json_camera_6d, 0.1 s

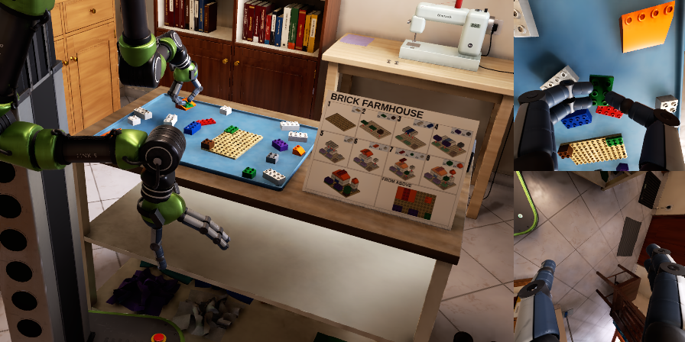R -133 165 1111, 45 80 39, 89 -36 -29, 126, tips 0 -75 146, 12 74 147, -12 74 147. L -253 -242 1942, -7 87 49, 75 -28 60, 15, tips 0 16 129, 12 -16 131, -12 -16 131. Base. Camera 817, 7 -87 -49
{"right": {"position": [-0.133, 0.165, 1.111], "rotation": [0.086, -0.480, 0.873, 0.887, -0.363, -0.286], "gripper": 0.126, "thumb": [0.000, -0.075, 0.146], "index": [0.012, 0.074, 0.147], "middle": [-0.012, 0.074, 0.147]}, "left": {"position": [-0.253, -0.242, 1.942], "rotation": [-0.654, -0.408, 0.637, 0.753, -0.276, 0.598], "gripper": 0.015, "thumb": [0.000, 0.016, 0.129], "index": [0.012, -0.016, 0.131], "middle": [-0.012, -0.016, 0.131]}, "base": [0.000, 0.000, 0.000]}

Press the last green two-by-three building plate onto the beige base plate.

{"right": {"position": [-0.133, 0.165, 1.111], "rotation": [0.086, -0.481, 0.873, 0.887, -0.362, -0.287], "gripper": 0.126, "thumb": [0.000, -0.075, 0.146], "index": [0.012, 0.074, 0.147], "middle": [-0.012, 0.074, 0.147]}, "left": {"position": [-0.205, -0.211, 1.890], "rotation": [-0.309, -0.472, 0.825, 0.949, -0.098, 0.299], "gripper": 0.000, "thumb": [0.000, 0.010, 0.126], "index": [0.012, -0.011, 0.128], "middle": [-0.012, -0.010, 0.128]}, "base": [0.000, 0.000, 0.000]}
